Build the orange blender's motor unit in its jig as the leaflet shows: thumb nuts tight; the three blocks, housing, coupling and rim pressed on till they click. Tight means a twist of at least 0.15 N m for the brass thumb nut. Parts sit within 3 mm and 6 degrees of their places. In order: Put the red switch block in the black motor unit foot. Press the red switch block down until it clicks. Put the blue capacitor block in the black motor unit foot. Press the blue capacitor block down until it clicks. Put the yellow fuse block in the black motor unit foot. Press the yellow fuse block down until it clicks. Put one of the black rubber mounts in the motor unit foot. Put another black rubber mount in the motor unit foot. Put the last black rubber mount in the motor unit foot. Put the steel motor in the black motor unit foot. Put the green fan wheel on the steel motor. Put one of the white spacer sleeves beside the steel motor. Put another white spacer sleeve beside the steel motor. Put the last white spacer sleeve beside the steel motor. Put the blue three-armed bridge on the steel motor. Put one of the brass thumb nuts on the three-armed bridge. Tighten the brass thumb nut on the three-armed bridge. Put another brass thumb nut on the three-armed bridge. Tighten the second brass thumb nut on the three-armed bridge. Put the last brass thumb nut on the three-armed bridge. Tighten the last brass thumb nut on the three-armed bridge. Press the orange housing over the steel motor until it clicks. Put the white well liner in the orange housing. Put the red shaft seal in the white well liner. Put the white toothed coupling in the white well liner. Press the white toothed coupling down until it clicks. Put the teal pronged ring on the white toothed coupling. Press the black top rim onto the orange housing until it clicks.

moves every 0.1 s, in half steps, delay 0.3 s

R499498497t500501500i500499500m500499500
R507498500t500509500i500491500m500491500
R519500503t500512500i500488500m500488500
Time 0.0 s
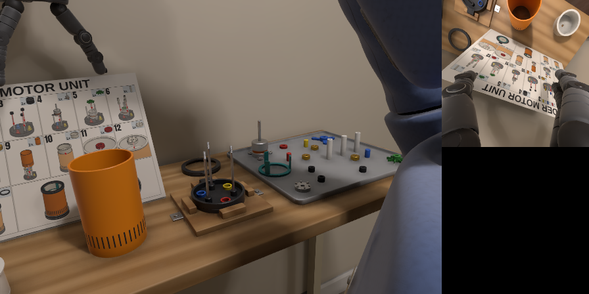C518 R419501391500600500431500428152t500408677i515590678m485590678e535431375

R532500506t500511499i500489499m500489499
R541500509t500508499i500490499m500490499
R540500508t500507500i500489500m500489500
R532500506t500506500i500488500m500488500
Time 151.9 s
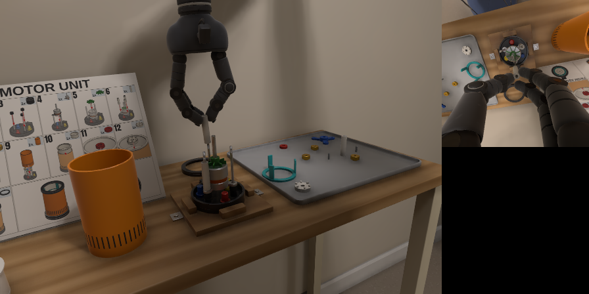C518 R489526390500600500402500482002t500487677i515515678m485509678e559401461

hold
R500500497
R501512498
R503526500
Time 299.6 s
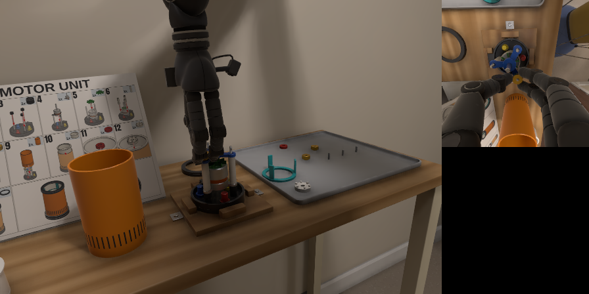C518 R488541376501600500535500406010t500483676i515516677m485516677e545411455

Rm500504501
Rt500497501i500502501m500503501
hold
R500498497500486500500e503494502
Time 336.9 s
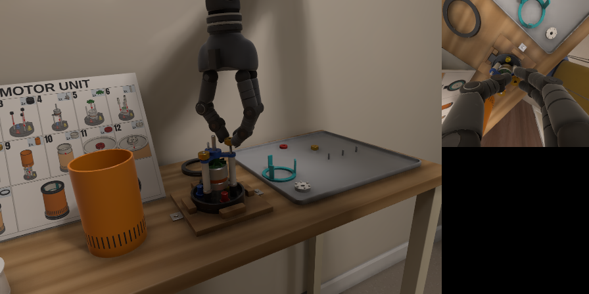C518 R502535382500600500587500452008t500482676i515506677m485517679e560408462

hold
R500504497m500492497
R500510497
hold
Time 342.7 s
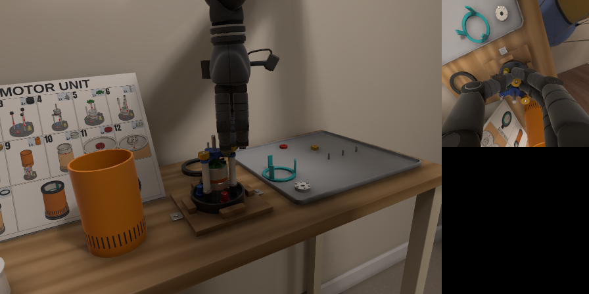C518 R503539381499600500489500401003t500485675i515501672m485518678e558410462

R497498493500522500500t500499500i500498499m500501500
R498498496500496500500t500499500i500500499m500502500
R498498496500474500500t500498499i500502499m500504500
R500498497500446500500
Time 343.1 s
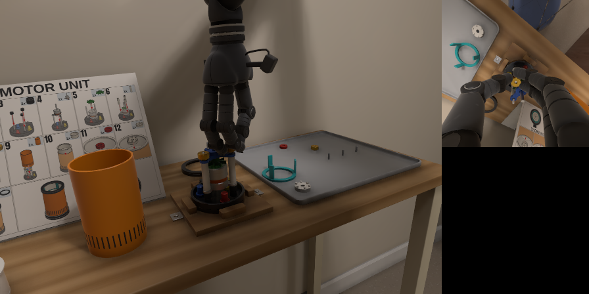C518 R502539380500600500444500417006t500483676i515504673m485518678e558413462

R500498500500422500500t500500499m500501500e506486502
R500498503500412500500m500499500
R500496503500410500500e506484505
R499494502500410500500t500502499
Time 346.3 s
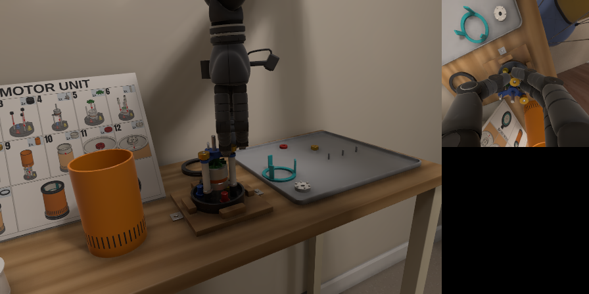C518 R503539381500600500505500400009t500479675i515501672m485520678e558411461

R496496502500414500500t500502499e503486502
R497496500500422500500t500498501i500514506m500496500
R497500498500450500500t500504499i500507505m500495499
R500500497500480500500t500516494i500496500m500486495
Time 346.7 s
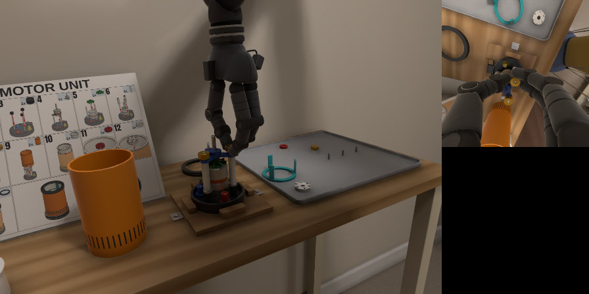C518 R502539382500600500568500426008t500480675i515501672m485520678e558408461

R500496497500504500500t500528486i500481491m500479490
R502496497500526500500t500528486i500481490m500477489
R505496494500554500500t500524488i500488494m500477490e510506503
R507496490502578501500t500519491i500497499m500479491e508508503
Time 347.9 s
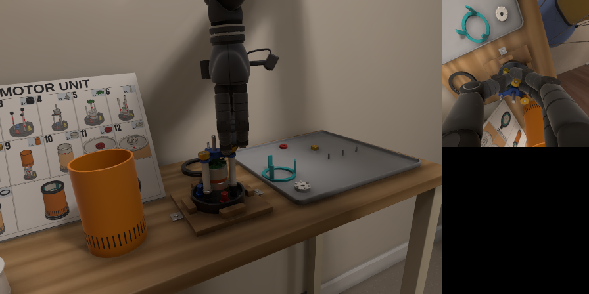C518 R503539381500600500490500401002t500483675i515498672m485517678e558411462

R497498493500522500500t500500499m500501500
R499498494500498500500t500499500i500500499m500502500e502496501
R500498497500478500500t500499500i500502500m500504500e503492502
R501498498500448500500
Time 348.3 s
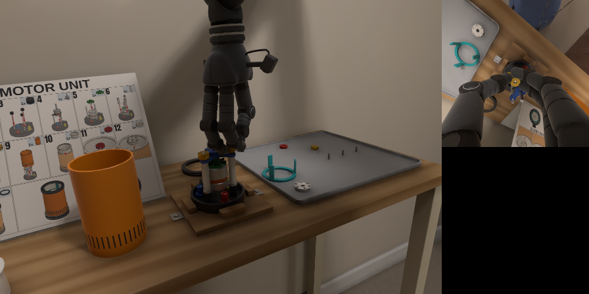C518 R502539380500600500445500416005t500481676i515500673m485517678e558413462

R502498501500422500500t500500499m500501500
R500498503500412500500m500499500e508488503
R500496503500410500500
R500496503500410500500e508484503
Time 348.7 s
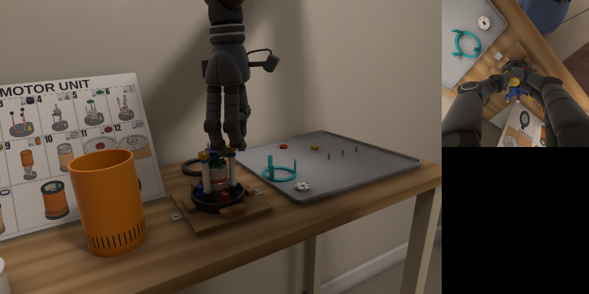C518 R502539380500600500471500404010t500479676i515501673m485521678e558412461

R499496502500410500500
R497498500500410500500
R496498502500414500500e501490498
R496498502500422500500
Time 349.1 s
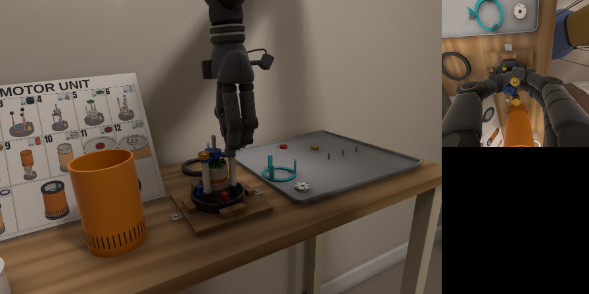C518 R502539381500600500539500408009t500479675i515501673m485520678e558409461

R498496499500450500500t500501500
R500496497500478500500i500507501
Ri500507502
hold
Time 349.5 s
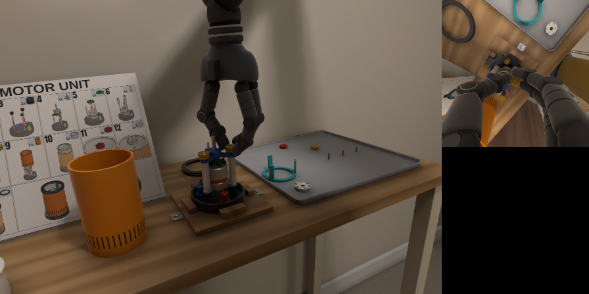C518 R502539382500600500585500447009t500479675i515501673m485520678e557406461

Rt500500501i500503501
hold
hold
R501500496
Rt500498501i500506503m500497500
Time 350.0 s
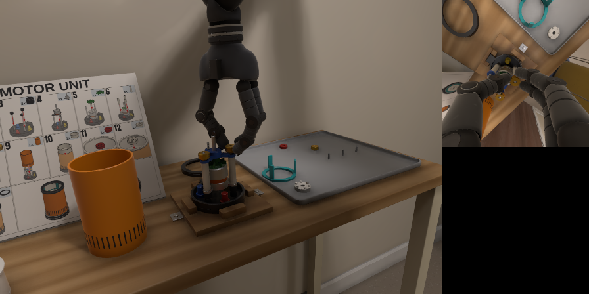C518 R502539382500600500588500452012t500480675i515509675m485520678e557406461

Rm500496500
Rt500499501i500506503m500501500
R500500497t500508497i500496499m500495498
Rt500520491i500485494m500485494
Rt500531484i500477489m500476489
R501498496500502500500t500525487i500484492m500479490
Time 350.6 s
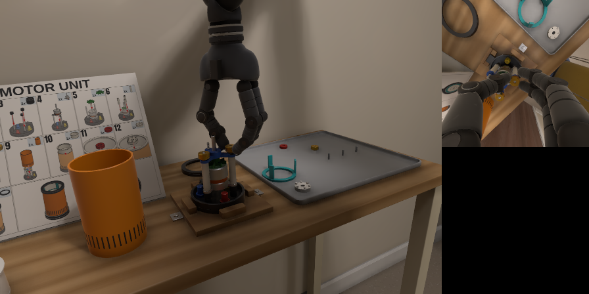C518 R502539382500600500587500451014t500479676i515514677m485518678e557406461

R505498494500510500500t500525487m500477489
R506498492500526500500t500521489i500498499m500478490
R506496492500554500500t500520490i500499500m500479491
R505496489500578500500t500519491i500500501m500480492e508514503
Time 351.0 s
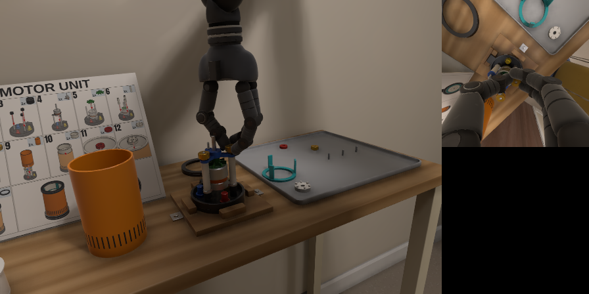C518 R501539383500600500587500451000t500485674i515497670m485518677e557406461

R507498487501588498500t500518491i500501500m500481492e503510502
R504498488501590498500t500517492i500501500e503518502
R502498487500592500500i500501500m500482493e508518503
R501498486502592501500
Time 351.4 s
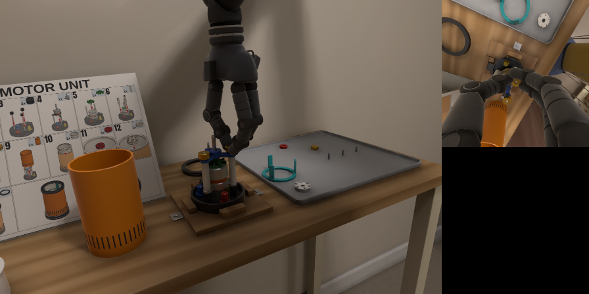C518 R502539382500600500562500422001t500484674i515497671m485518677e558408462

R499496487502590501500
R498498489500586500500
R495498489500578500500t500513494m500486494e502512501
R497498490500552500500t500504498m500495498
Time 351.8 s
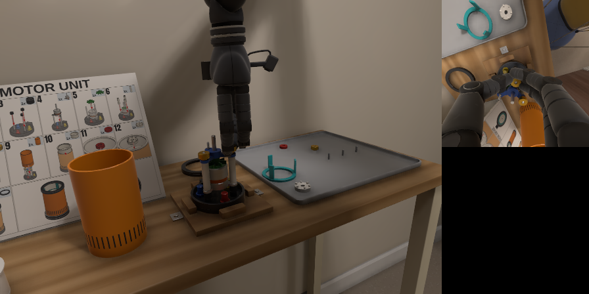C518 R503539381500600500497500400002t500484675i515498671m485517677e559411462

R497498493500522500500t500499500i500501500m500501500
R499498494500496500500t500498500i500502500m500502500
R500498497500476500500
R500498500500448500500i500502500
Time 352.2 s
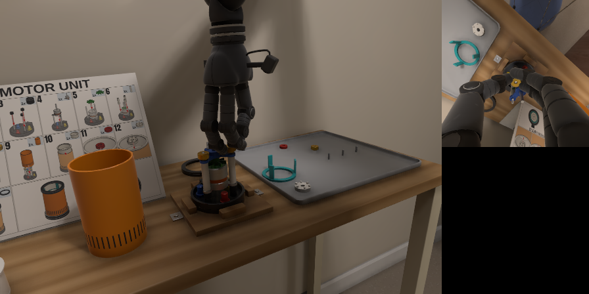C518 R502539380499600500446500416002t500484675i515498671m485518677e559413462

R502498501500422500500m500499500e506490502
R500498503500410500500t500502499
R498496503500408500500e504486501
R498496503500410500500t500503499
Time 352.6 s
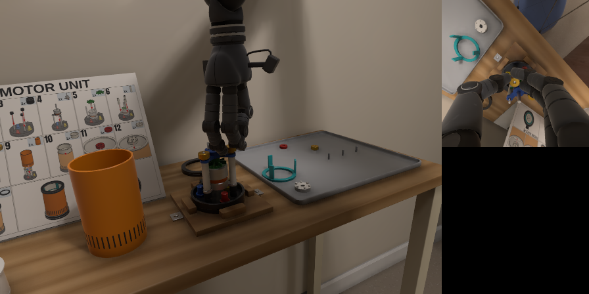C518 R503539380500600500463500407008t500480675i515500671m485520677e559413462

R499498502500410500500e502484501
R497498500500410500500t500503499
R496498499500412500500t500503499
R498500499500422500500t500497501i500514507m500498501
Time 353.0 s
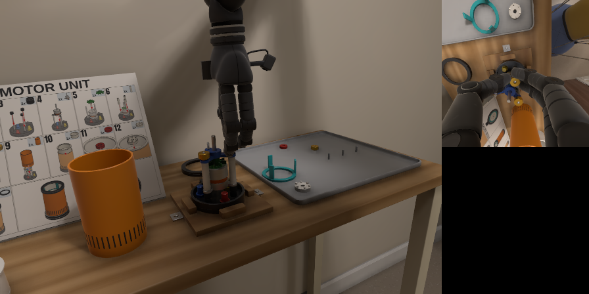C518 R503539381500600500530500405007t500480675i515501671m485519677e559410462

R498496499500450500500m500497501e504492501
R500496497500480500500i500511506m500500501
R500496497500504500500t500510497i500495499m500493497
R501498496500526500500t500522490i500483492m500484492
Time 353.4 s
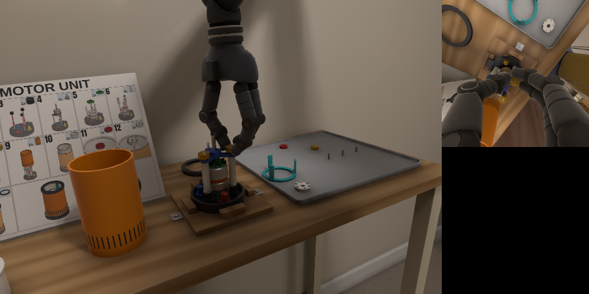C518 R502539382500600500582500443009t500480675i515503672m485518677e557407461

R502500494500554500500t500526487i500480490m500480490e511512505
R504498491500578500500t500521490i500488494m500483492
R505498489502590501500t500521490i500494498m500479491e509516504
R505498489502592501500t500524488i500495498m500477489e506514502
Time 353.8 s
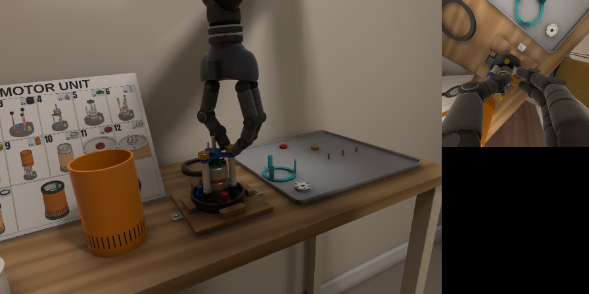C518 R502539382500600500582500443007t500482675i515507675m485516677e558407461

R504496488501592498500t500523489i500496498m500477490
R501496488501592498500t500524489i500495498m500476490
R499498487500590500500t500523490i500496499m500477491
R499498487500586500500t500522490i500497499e503512502
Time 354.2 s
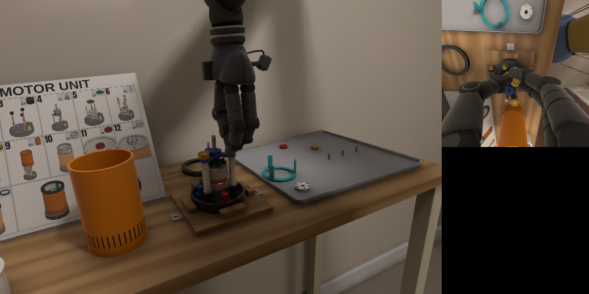C518 R503539381499600500532500405000t500484674i515496670m485517677e559410462

R498498489500578500500t500516493i500498499m500483494e502506501
R497498490500552500500t500506498i500499499m500494498
R499498492500522500500t500499500i500501500m500500499
R499500494500496500500t500498500i500502500m500502500
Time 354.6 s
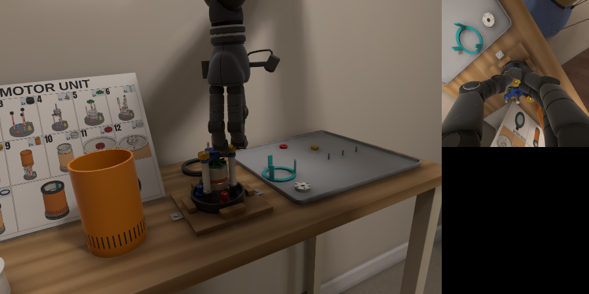C518 R503539380500600500465500406000t500484675i515496671m485517678e559413462

R500500497500476500500t500499499m500502500
R501498498500448500500i500502500
R502498501500422500500e502488501
R500498503500410500500t500502499m500499500
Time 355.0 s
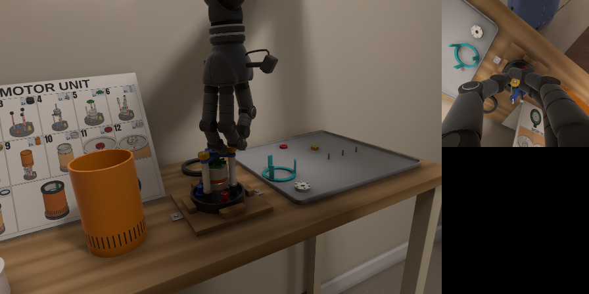C518 R502539379500600499446499416004t500480675i515496671m485518677e559414462

R498498503500408500500m500499500
R500498503500410500500t500503499e506488502
R499496502499410502500
R497496500499410502500t500503499
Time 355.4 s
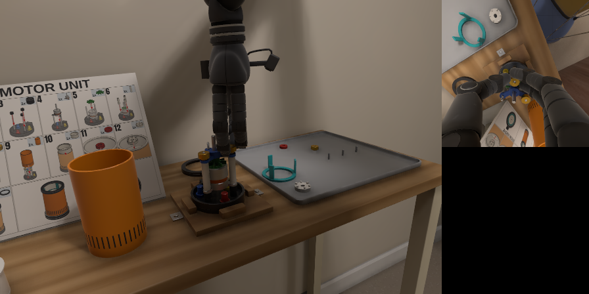C518 R503539380500600500496500400007t500479675i515498671m485519678e558411462

R497496500500414500500e498482499
R496498499500422500500t500497501i500517507m500497500
R497496498500450500500t500502500i500509506m500496499
R500498497500480500500t500515494i500498500m500487495
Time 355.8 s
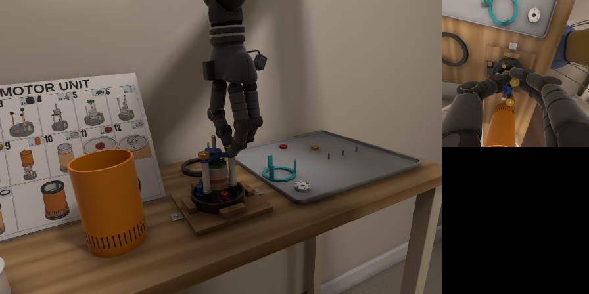C518 R502539382500600499561500421006t500480675i515498671m485518678e559409462

R500498497502504501500t500528487i500481492m500479491
R501498496502526501500t500529485i500480489m500477489
R505498494500554500500t500527486i500486493m500476489
R507496490500580500500t500523489i500494498m500477490e509510504
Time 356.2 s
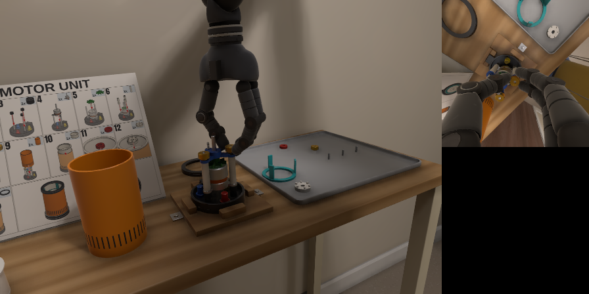C518 R502539382500600500587500451009t500481675i515507676m485517677e557406461

R507496490500590500500t500520491i500497499m500479491
R505498489501592498500t500518492i500498499m500480492
R503498490501592498500t500516493i500499500m500482493
R501498488502592501500t500515494i500500501m500483494
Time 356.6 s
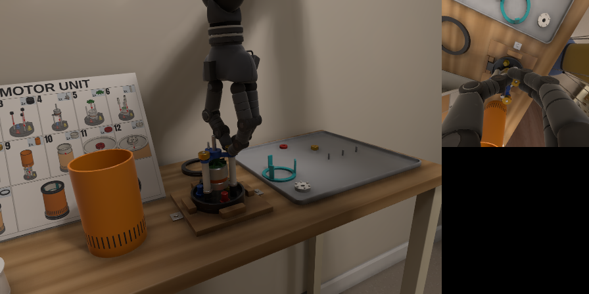C518 R502539382500600500563500422000t500484674i515494670m485517677e558408461

R500498490502592501500t500514494i500501501m500484494e502510501
R500498490501590498500t500513495i500501501m500485495
R498498489501580498500t500509496m500489496
R499498492500552500500t500503499m500496499
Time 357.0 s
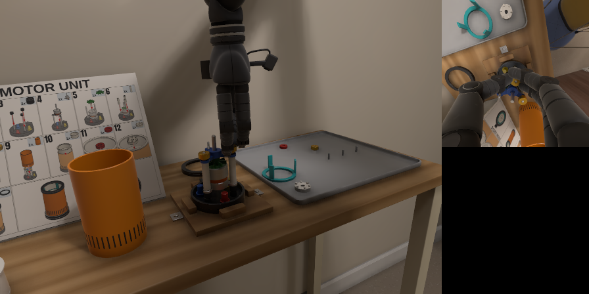C518 R503539381499600500498500400000t500483674i515495672m485517678e559412462

R499500494500522500500t500499500m500501500
R500500497500498500500t500499500i500502500m500502500e502496501
R500498497500476500500t500499499i500503500m500503500
R501498498500448500500m500503500
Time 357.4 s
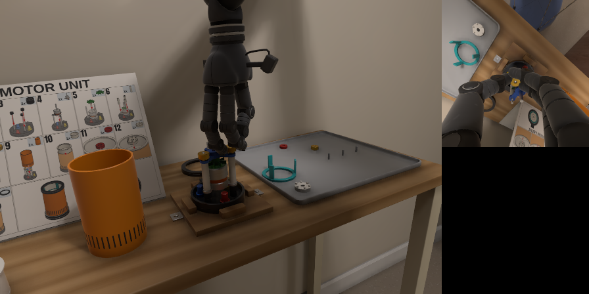C518 R502539379500600500448500414002t500482675i515496672m485517678e559414462

R502498501500424500500t500500499m500501500
R500498503500412500500e508488503
R500498503500410500500m500499500
R500498503500410500500e506488502
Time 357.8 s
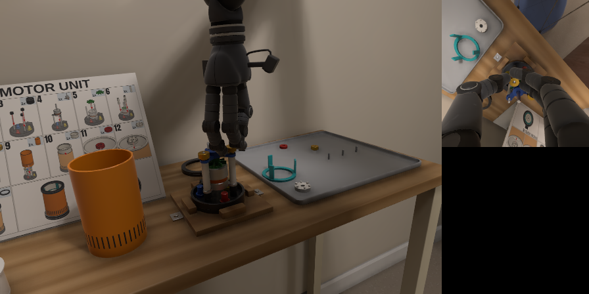C518 R502539380500600500463500407008t500479675i515498672m485520678e558413462

R499498502500410500500
R496496502500410500500e501488498
R496496502500414500500t500501500
R497496500500422500500t500502500e503486502
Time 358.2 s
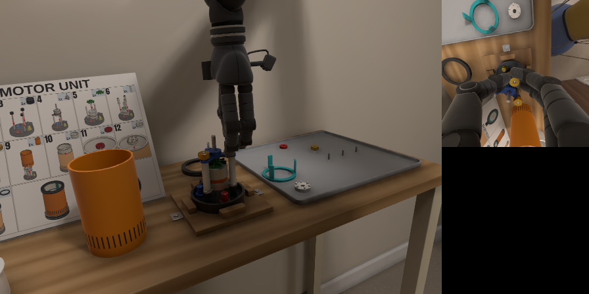C518 R503539381500600500531500405008t500479675i515499673m485520678e558410462

R500498500500450500500
R500500497500478500500t500501500
hold
hold
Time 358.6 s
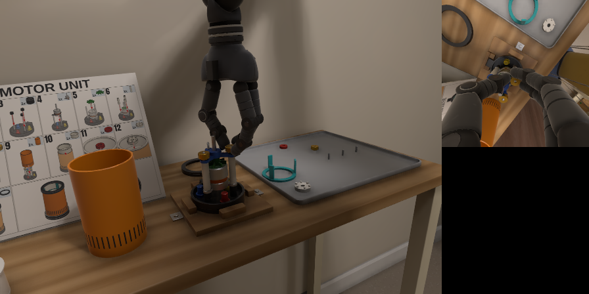C518 R502539382500600500582500443008t500479675i515499673m485519678e558407461

hold
Rt500499500
R500496497t500496502i500516506m500496501
Rt500500501i500508504m500498499
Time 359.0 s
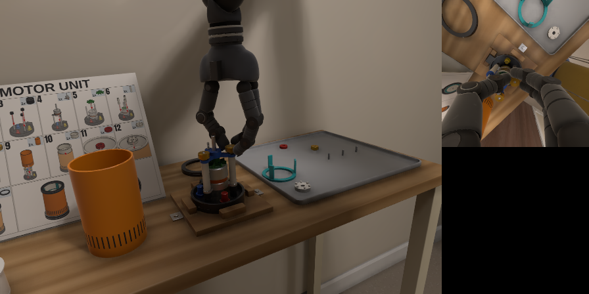C518 R502539382500600500587500452007t500480675i515499673m485519678e557406461

Rt500511496i500501500m500490496
Rt500522490i500483493m500483492
Rt500519492i500485494m500485494
R501498496500510500500t500511496i500493498m500488496
R502496494500526500500t500511496m500487495
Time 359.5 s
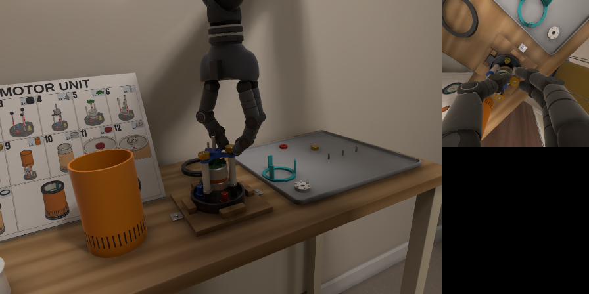C518 R502539382500600500587500451010t500480675i515507676m485517677e557406461

R505496494500554500500t500512496m500486495
R504498491500580500500t500514494i500497499m500484494e508512503
R504498491501590498500t500515494i500496499
R503498490501590498500t500514494i500497499m500485494
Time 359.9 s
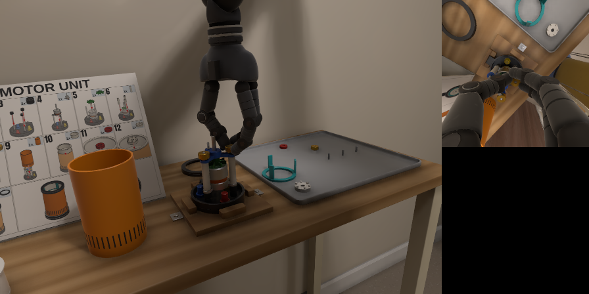C518 R502539382500600500584500446002t500483674i515496672m485517677e558407461

R501498488502592501500t500512496i500499500m500487496
R501498488502592501500t500509497i500501501m500489497
R501498488500590500500t500508497i500502501m500491497e503510502
R498498489500588500500t500506498i500503502m500492498
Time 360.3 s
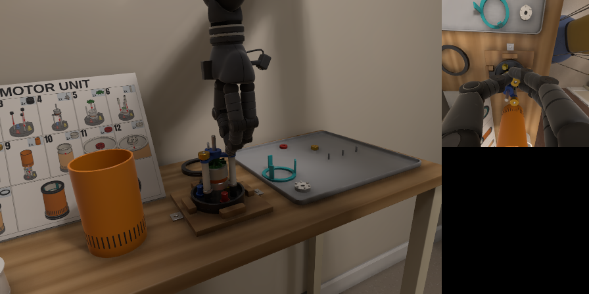C518 R503539381500600500532500405001t500483675i515496673m485517677e559410462

R497498490501578498500t500503499i500503501m500495498
R499498492500550500500t500501499i500501500m500498499
R499498494500522500500t500500499i500499499m500501500
R500498497500496500500t500499499i500500499m500503500
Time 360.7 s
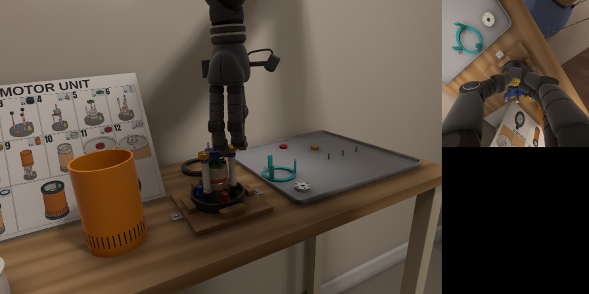C518 R503539380499600500464500407003t500482676i515497674m485517678e559413462

R501498498500476500500t500498500i500502500m500504500
R503498500500448500500t500498500i500503500m500504500e505490504
R502498501500422500500i500503500m500501500
R500498503500410500500
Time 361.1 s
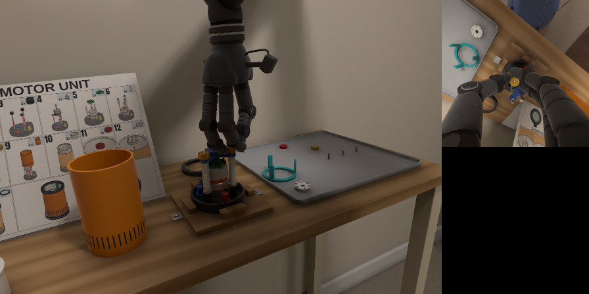C518 R502539380500600500446500416006t500479676i515498674m485518678e559414462

R500498503500410500500i500509502e508488503
R500498503500410500500t500501500i500516503
R500496503500410500500t500502501i500516503e503486500
R499496502500410500500t500501501i500511502
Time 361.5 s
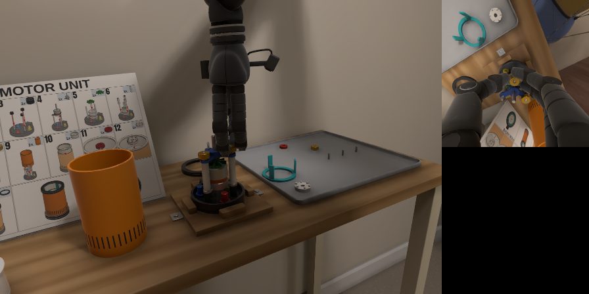C518 R502539380500600500497500400011t500477676i515501674m485520678e559412462

R496498499500414500500e498488499
R494498501500424500500i500498501m500497500
R497498500500450500500m500496500
R501498498500480500500m500496500
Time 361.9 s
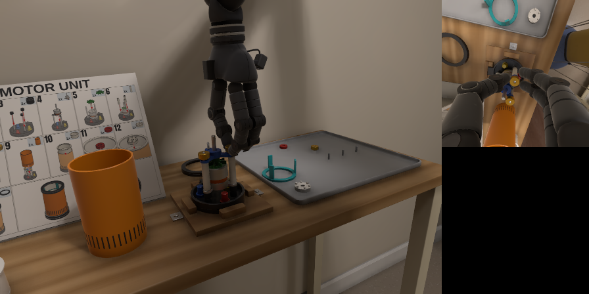C518 R502539382500600500562500421018t500479676i515517677m485520678e558409461

R501498496500504500500t500504499i500499499m500498499
R499498494500524500500t500516494i500491496m500490496e506504502
R502498494500554500500t500520492i500488495m500487495
R503498492500580500500t500517493e509510504
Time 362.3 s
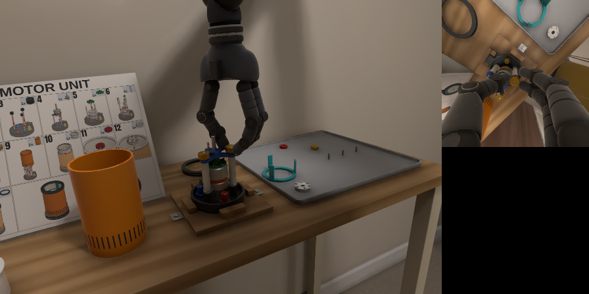C518 R502539382500600500587500451016t500479677i515516678m485517678e558407461

R504496491500590500500t500517492i500493497m500485494
R504496488503590500500t500518492i500496498m500483493
R504498488501590498500t500520491i500495498m500480492
R501498488500592500500t500521491e508514503
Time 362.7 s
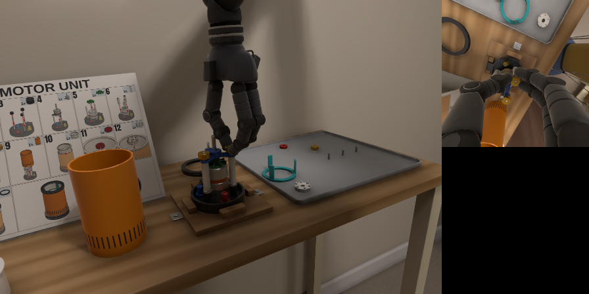C518 R502539382500600500562500422006t500483675i515505674m485517678e558408461

R501498488500592500500
R499496487500588500500t500518492i500500501m500481493
R497498488500578500500t500513495i500501501m500487496
R497498490500550500500t500504498m500495498
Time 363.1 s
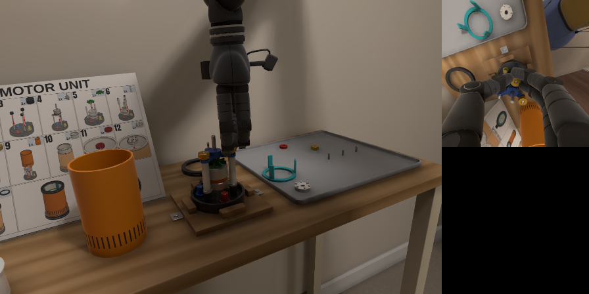C518 R503539381500600500498500400002t500484675i515500671m485517678e559411462

R499498492501520498500t500499500i500500499m500501500e499500502
R499498494501496498500t500498500i500502500m500502500
R500498497500476500500t500499499i500503500m500503500
R501498498500448500500t500500499
